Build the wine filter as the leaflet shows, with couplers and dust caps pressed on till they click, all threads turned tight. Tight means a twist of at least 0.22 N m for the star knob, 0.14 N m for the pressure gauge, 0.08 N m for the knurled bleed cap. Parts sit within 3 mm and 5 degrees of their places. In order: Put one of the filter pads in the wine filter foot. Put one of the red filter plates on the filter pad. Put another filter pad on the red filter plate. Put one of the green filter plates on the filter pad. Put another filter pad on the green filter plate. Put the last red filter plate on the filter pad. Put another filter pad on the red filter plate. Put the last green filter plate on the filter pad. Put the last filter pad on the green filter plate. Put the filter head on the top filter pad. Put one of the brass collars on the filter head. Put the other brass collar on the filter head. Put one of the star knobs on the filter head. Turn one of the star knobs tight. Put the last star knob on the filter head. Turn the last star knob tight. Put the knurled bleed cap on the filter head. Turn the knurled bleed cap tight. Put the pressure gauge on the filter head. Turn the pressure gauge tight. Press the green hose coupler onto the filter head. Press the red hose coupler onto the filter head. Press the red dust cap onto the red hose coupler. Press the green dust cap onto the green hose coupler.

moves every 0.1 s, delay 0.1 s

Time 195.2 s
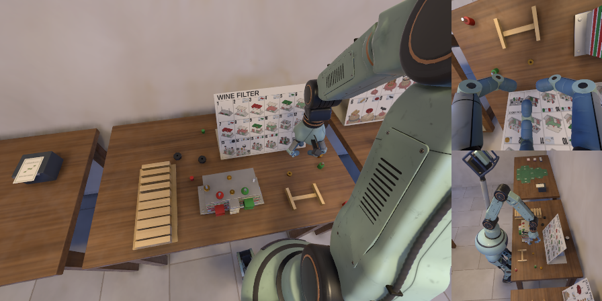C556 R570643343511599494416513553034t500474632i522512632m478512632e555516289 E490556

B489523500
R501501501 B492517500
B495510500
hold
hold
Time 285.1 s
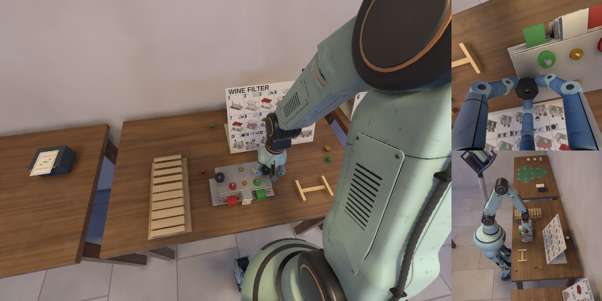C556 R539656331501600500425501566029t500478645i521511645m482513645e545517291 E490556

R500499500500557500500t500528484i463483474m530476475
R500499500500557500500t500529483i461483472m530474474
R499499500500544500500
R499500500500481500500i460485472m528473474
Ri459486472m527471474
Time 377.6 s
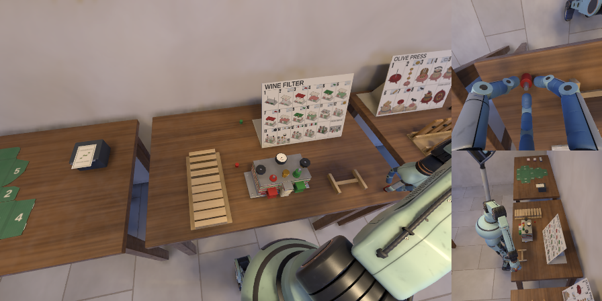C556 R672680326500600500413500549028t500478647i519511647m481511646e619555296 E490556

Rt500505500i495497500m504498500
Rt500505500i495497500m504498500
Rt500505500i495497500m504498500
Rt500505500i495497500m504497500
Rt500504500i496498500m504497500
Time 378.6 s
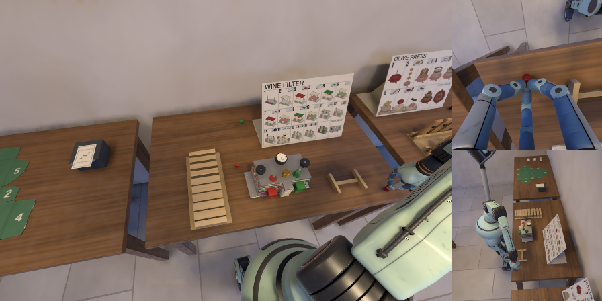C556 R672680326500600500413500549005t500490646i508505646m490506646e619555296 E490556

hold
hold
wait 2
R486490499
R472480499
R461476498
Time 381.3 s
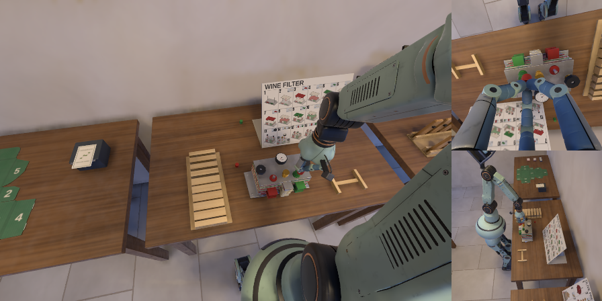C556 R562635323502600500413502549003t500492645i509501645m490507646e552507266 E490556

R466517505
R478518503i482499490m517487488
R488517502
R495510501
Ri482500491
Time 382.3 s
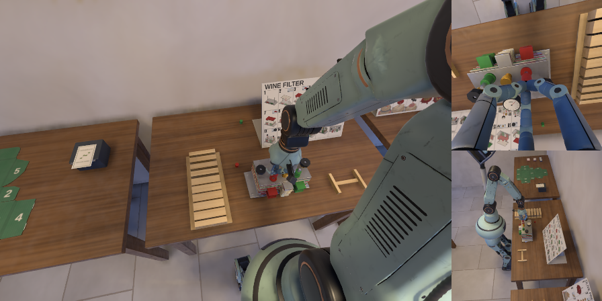C556 R545645325500600500413501549003t500493644i507503645m488505647e549510276 E490556

R498500509 B490500500
R498499511i483499491m521490486 B488500500
R498499511 B488500500
R499500510 B490500500
R499500507 B493500500
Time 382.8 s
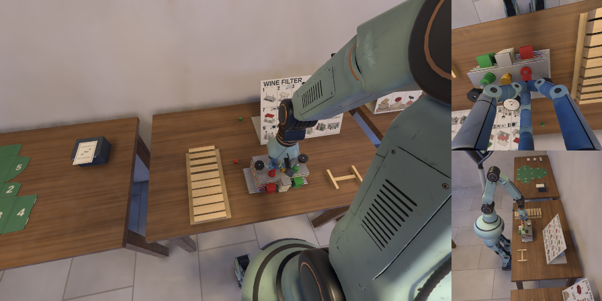C556 R544644330500600500413501549003t500493644i507504645m487505646e548511280 E490556

R499500504 B496500500
Rt499508496m523490485
hold
hold
hold
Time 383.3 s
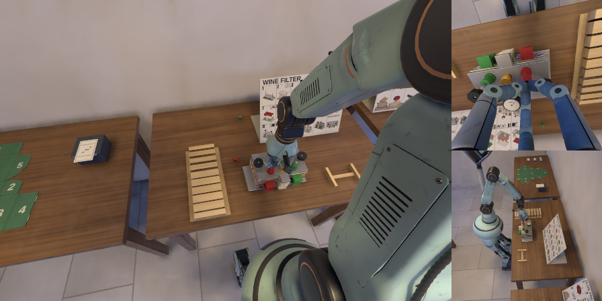C556 R544645332500600500413501549003t500493644i507504645m487505646e548512281 E490556

Rt499507496m523491485
hold
hold
R500500500501500500500
R500501498504500500500t499506496m524491484
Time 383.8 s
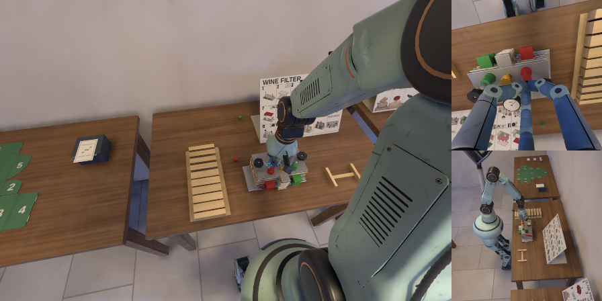C556 R544645332500600500413501549003t500493644i507504645m488505646e548512281 E490556

R501503497508500501500t499506496
R501504496510500501500t499506497i483499492
R501504496509500501500t499506497
R501504498506500501500t499506497
R501505499503500500500t499506497i482498491m524491484
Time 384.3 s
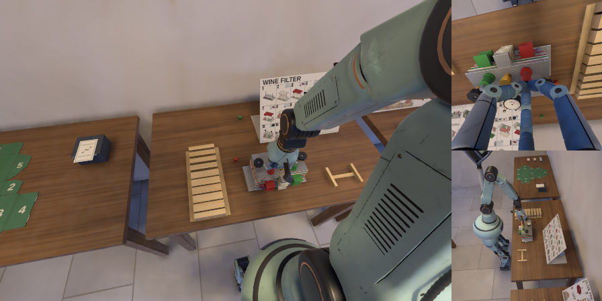C556 R544646331499599513413493549003t500493644i508504646m488506646e549510277 E490556

R500505500502500500500t499506497
R500504500t499505497
R500503501t499505497
R500501502t499505498
R500501503t498505498
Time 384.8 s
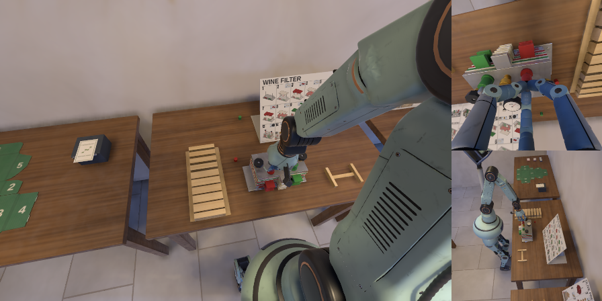C556 R545648331499599516413491549003t500493644i508504646m488506646e549511278 E490556

R500501503t498505498m525492484
R500502502t498505497
R500502500t498505497
R500503499t498505497
R500505499t498505498
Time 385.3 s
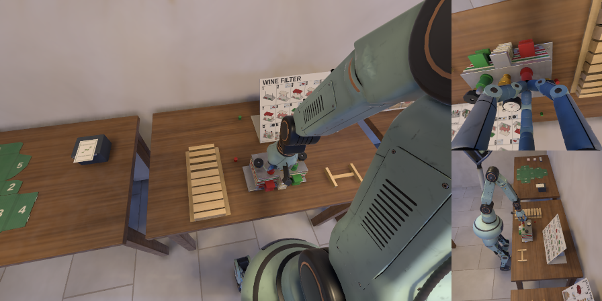C556 R545649332499599516413491549003t500493645i508504646m489506646e549511279 E490556

R500506499t498505498
R500506499t498505498
R500500500t498505498
Rt498504498
Rt498505497
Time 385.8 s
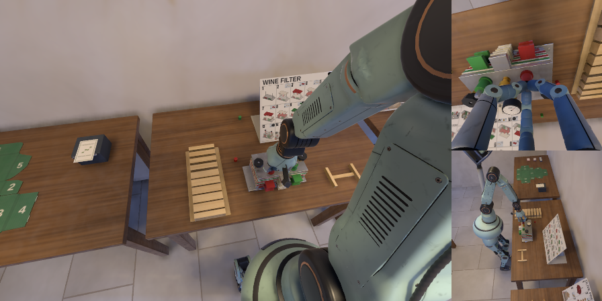C556 R545651332499599516413491549003t500493645i508504646m489506646e548512281 E490556

Rt498505497i482498490
Rt498505497
Rt498504498
Rt498506497i480497489m530488477
R500502500t498512493i474493482m535485469
R500505500t498512493i473492482m536485469
R500508500t498512493m532487474
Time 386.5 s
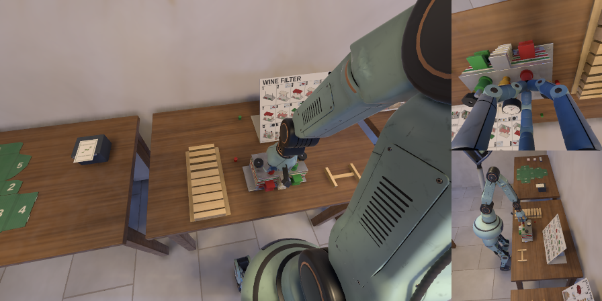C556 R545651332499599516413491549003t500493645i508504645m489506645e549512281 E490556

R500509500t498511493i473493482
R500509500t500517489i474486480m527485480
Ri475486481
hold
hold
R500503501
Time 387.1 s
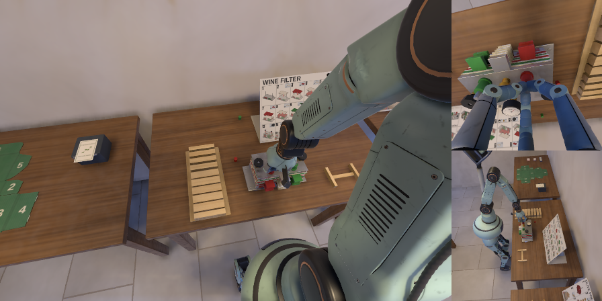C556 R545652332499599517413490549002t500494643i506503644m487505645e548512282 E490556

R499499501
R499499500
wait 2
R500499500
hold
R500499501
hold
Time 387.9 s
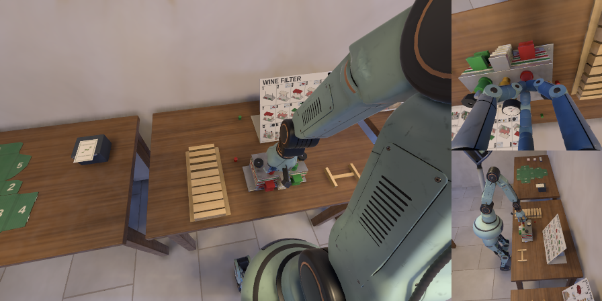C556 R545651331499599516413491549002t500493644i507501644m487504646e548512281 E490556

hold
R500499500t500509494i486494491m516492491
Rt500501500i499500500m500500501
Rt500498500i502501500m498501500
Rt500496500i503502500m497502500
Rm498501499
hold
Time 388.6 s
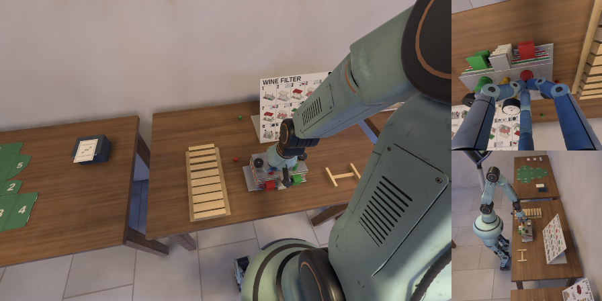C556 R545651332499599516413491549009t500489645i510503645m485506647e549512281 E490556

Ri502501500m501500500
Rt500497501i503503501m501501500
R499493501t500490501i509507501m496504500
R498481503500499500500t500490501m495505500
R492478512499498499500t500493501i506505501
R483485527498497499500
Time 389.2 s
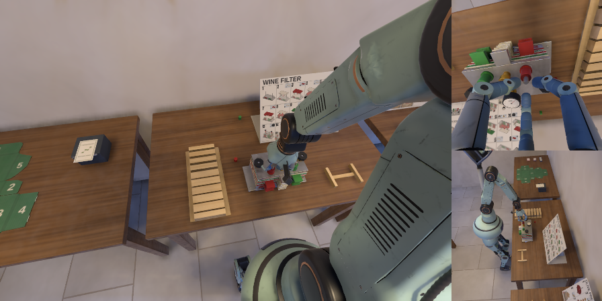C556 R544646333499599516413491548026t500479646i518510646m481510646e549511277 E490556

R475496538496496499500
R471506542496495499500
R469515539497495499500
R468521537497496499500
R468526533497496500500
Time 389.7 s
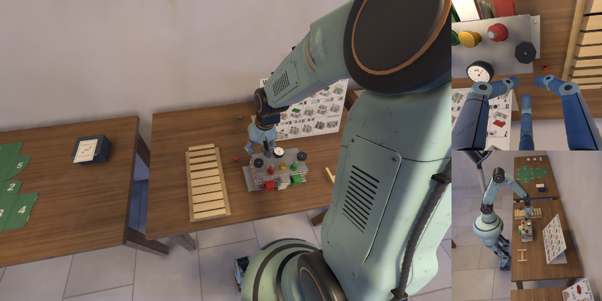C556 R529648353501600509409497541029t500478646i519511646m480511646e543517290 E490556

R469532528497496500500
R471537520496497500500
R474541510496497501500
R481540501497497501500
R490533494498497501500
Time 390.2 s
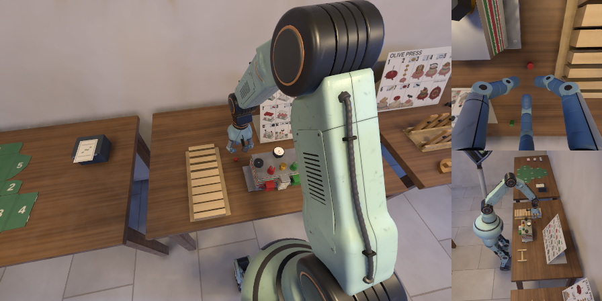C556 R514667363501600501406500535029t500478646i519511646m480511646e532534311 E490556

R496521492
R499510495
hold
hold
hold
R501508501
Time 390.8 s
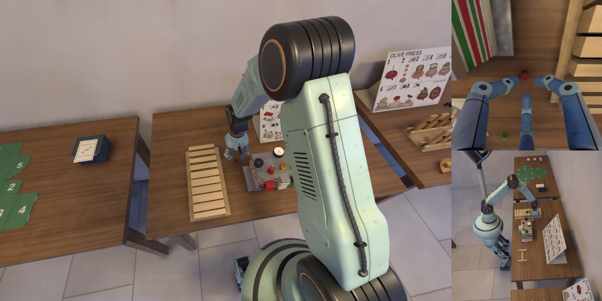C556 R512675361500600500406500533029t500478646i519511646m480511646e529540315 E490556

R502517501
R502519501
R502517501
R501515500
R500513500
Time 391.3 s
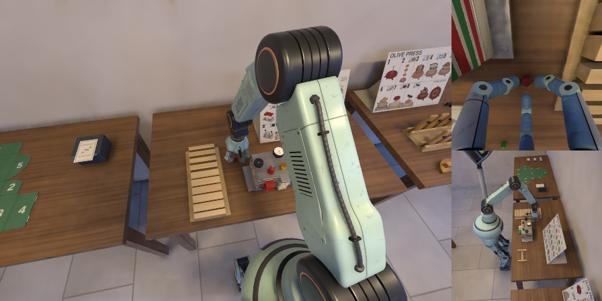C556 R513682362500600500406500533029t500478646i519511646m480511646e528545319 E490556

R500508501
hold
hold
Rt500504500i496498500m505498500
Rm509495500
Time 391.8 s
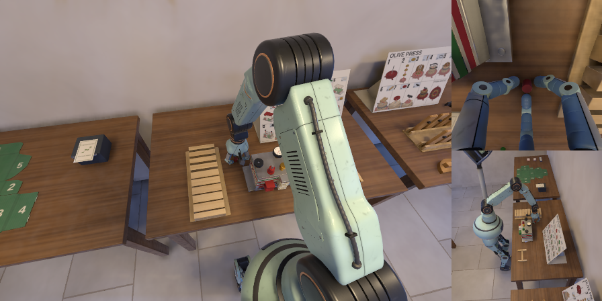C556 R513686362500600500406500533029t500478646i519511646m480511646e528548321 E490556

Rt500504500i496498500m506497500
Rt500504500i496498500m504498500
Rt500504500i496498500m503499500
Rt500504500i496498500m502499500
Rt500503499i495497498m505497498
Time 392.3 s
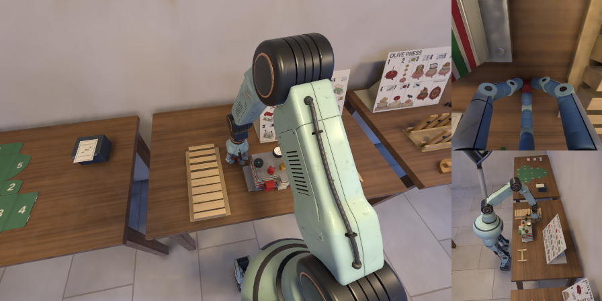C556 R513686362500600500406500533015t500484646i514508647m487508647e528547321 E490556

Rt500508496i489493493m512493493
Rt500513492i483490488m518489488
Rt500513493i483490489
Ri485490490
hold
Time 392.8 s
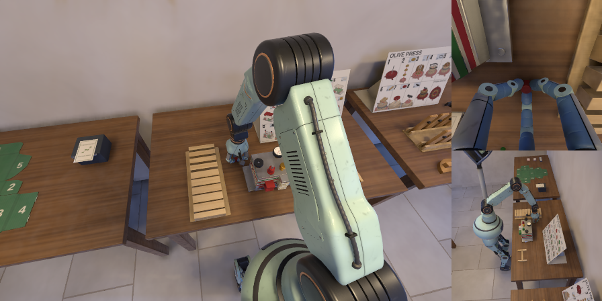C556 R513686362500600500406500533010t500486646i511507645m490506645e528547321 E490556

hold
Rm516490490
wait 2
R502483501
R505465502500501500500
R510454502
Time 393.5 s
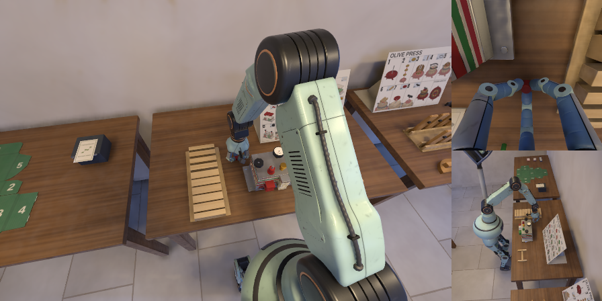C556 R513681362500600500406500533010t500485646i511507645m491507645e529546319 E490556

R515451501499501500500i488490492m512489491
R520451497499502500500t500515492m510488492
R524452492500503500500i490489493m509488493
R528458483500503500500
R530464475499504500500
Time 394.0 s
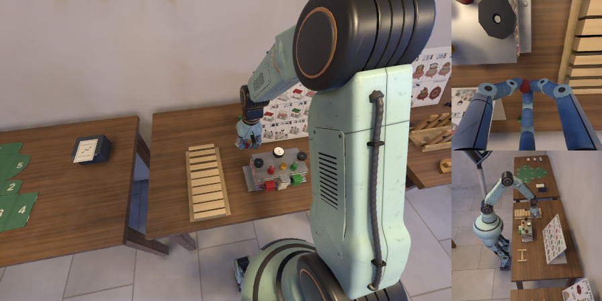C556 R524655360499600501407499537009t500483647i509507644m493506644e537528306 E490556

R531472468499505499500
R531480463499505499500
R528489461499505499500t500517491i491488493m508488492
R525495461500505499500
R518501469500504500500
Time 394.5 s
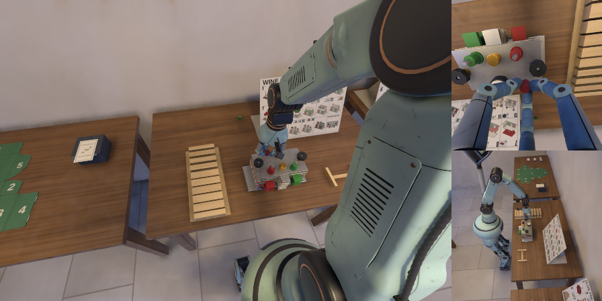C556 R540643341500600500411500545009t500483647i510506644m493505644e546515287 E490556

R512504479499504500500m507488493
R506504489
hold
Ri492488494m507488494
hold
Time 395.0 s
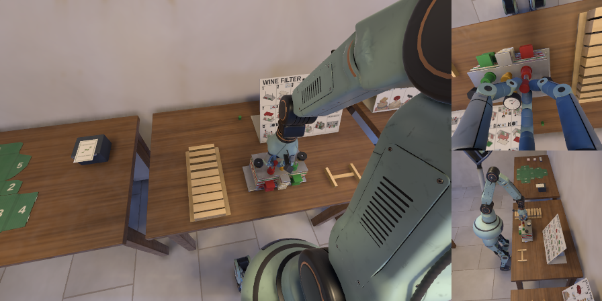C556 R544644333500600500413500549009t500483647i510506644m492505644e549512281 E490556

hold
R500501500
R499503500t500518490i493488494m506488494
R498505500
R498506500
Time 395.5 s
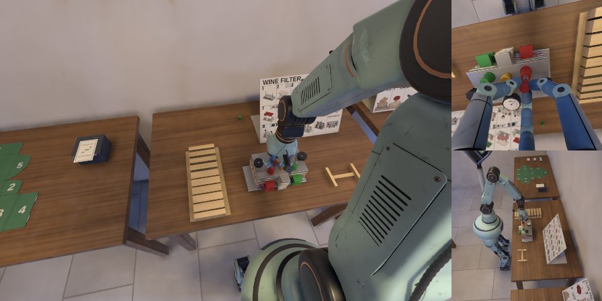C556 R544645333500600500413500549009t500483647i510506645m492505645e548512281 E490556

R499506499
R500504500m505488495
R500503501
R500502501
R500502501
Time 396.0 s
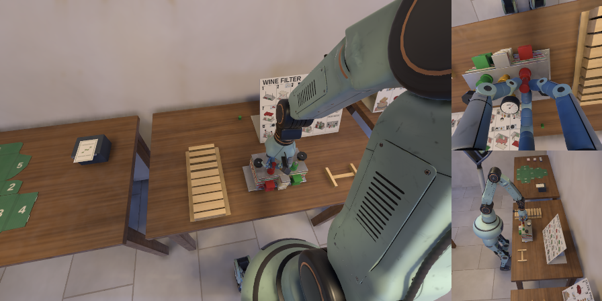C556 R544647333500600500413500549009t500483647i510505645m492505645e548513284 E490556

R500501501t500519489i494488494m505488494
R500501501
R500502500
R500503499
R500504499
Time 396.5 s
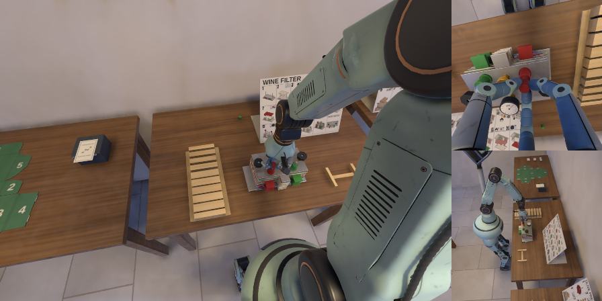C556 R544648333500600500413500549009t500483646i510505645m492504645e548514285 E490556

R500505500
R500506500
R500505500
R500505499
R500505499
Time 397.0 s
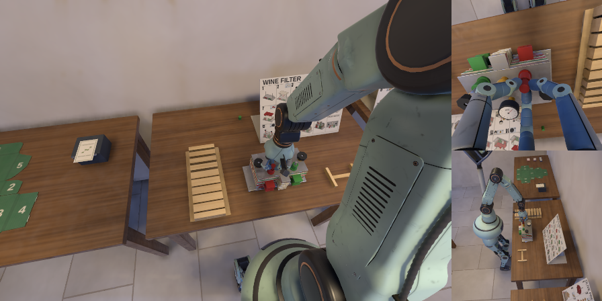C556 R544651333500600500413500549009t500483646i510505645m492504645e548515287 E490556

hold
R500500500
hold
hold
hold
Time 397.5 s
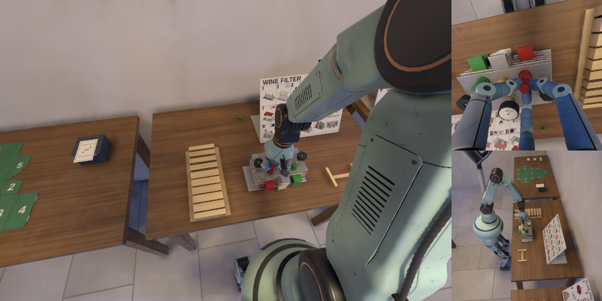C556 R544651333500600500413500549009t500483646i510505645m491505645e548515287 E490556

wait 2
R499503500t500525485i491486492m508486492
R499505500t500530480i483482486m515483486
R500507500t500529481i483482485m516482485
R500509500t500528483
Rt500524487i475485480m525486480
